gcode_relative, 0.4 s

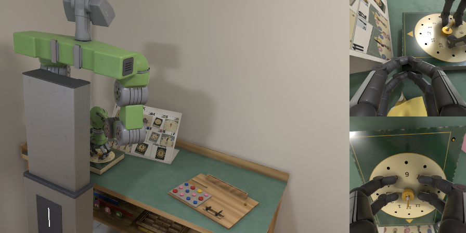R 342 170 841, 0 0 -100, -1 100 0, 36, tips 19 -26 131, 18 26 130, -18 26 131, -18 -26 131. L 461 266 840, -1 -71 -70, -100 2 -1, 0, tips 19 4 146, 18 -5 145, -18 -5 146, -18 4 146. Base. Camera -1028 -926 1816, 84 40 -37, 46 -88 9

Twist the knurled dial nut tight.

T1 G91 G1 X7.6 Y-12.8 Z0.3 A-0.2 B0.0 C49.3 S36.4
